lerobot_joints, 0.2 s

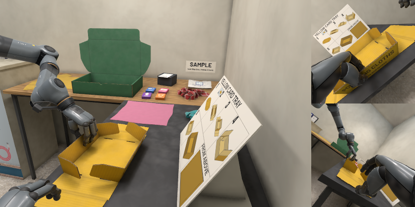R joints 5 18 26 97 98 -96 -71, 491 -266 63, 21 66 -72, 23 68 69, 43, tips 17 17 124, 26 76 125, 6 77 124, -15 77 121. L joints 50 60 -80 124 17 -56 76, 508 58 37, 7 -3 -100, -93 36 -7, 0, tips 17 -39 123, 24 -53 124, 6 -53 123, -13 -51 120. Torso joints 632. Base. Camera 721 -630 444, 7 93 -35, 100 -7 1
{"right_j1.pos": 4.7, "right_j2.pos": 18.3, "right_j3.pos": 25.7, "right_j4.pos": 96.7, "right_j5.pos": 97.6, "right_j6.pos": -96.4, "right_j7.pos": -71.4, "right_grip.pos": 45, "right_thumb_x.pos": 17.0, "right_thumb_y.pos": 16.9, "right_thumb_z.pos": 123.6, "right_index_x.pos": 26.2, "right_index_y.pos": 76.5, "right_index_z.pos": 124.8, "right_middle_x.pos": 5.6, "right_middle_y.pos": 76.9, "right_middle_z.pos": 124.4, "right_ring_x.pos": -15.3, "right_ring_y.pos": 77.2, "right_ring_z.pos": 120.8, "left_j1.pos": 49.6, "left_j2.pos": 59.5, "left_j3.pos": -80.4, "left_j4.pos": 123.9, "left_j5.pos": 17.3, "left_j6.pos": -56.4, "left_j7.pos": 75.6, "left_grip.pos": 0, "left_thumb_x.pos": 17.0, "left_thumb_y.pos": -38.8, "left_thumb_z.pos": 122.9, "left_index_x.pos": 24.0, "left_index_y.pos": -52.8, "left_index_z.pos": 123.7, "left_middle_x.pos": 5.6, "left_middle_y.pos": -52.5, "left_middle_z.pos": 123.2, "left_ring_x.pos": -12.9, "left_ring_y.pos": -51.1, "left_ring_z.pos": 120.3, "t1.pos": 632.3, "forward.pos": 0.0, "left.pos": 0.0, "turn_left.pos": 0.0}

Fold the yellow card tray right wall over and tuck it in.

{"right_j1.pos": 5.1, "right_j2.pos": 17.6, "right_j3.pos": 27.2, "right_j4.pos": 93.1, "right_j5.pos": 100.0, "right_j6.pos": -97.4, "right_j7.pos": -74.4, "right_grip.pos": 46, "right_thumb_x.pos": 17.0, "right_thumb_y.pos": 16.5, "right_thumb_z.pos": 123.6, "right_index_x.pos": 26.2, "right_index_y.pos": 76.7, "right_index_z.pos": 124.8, "right_middle_x.pos": 5.6, "right_middle_y.pos": 76.5, "right_middle_z.pos": 123.9, "right_ring_x.pos": -15.6, "right_ring_y.pos": 77.0, "right_ring_z.pos": 120.8, "left_j1.pos": 50.1, "left_j2.pos": 59.6, "left_j3.pos": -80.7, "left_j4.pos": 123.8, "left_j5.pos": 17.8, "left_j6.pos": -56.3, "left_j7.pos": 75.8, "left_grip.pos": 0, "left_thumb_x.pos": 21.3, "left_thumb_y.pos": -62.4, "left_thumb_z.pos": 112.4, "left_index_x.pos": 23.0, "left_index_y.pos": -39.1, "left_index_z.pos": 117.9, "left_middle_x.pos": 5.6, "left_middle_y.pos": -47.1, "left_middle_z.pos": 120.6, "left_ring_x.pos": -13.0, "left_ring_y.pos": -47.9, "left_ring_z.pos": 118.9, "t1.pos": 632.3, "forward.pos": 0.0, "left.pos": 0.0, "turn_left.pos": 0.0}
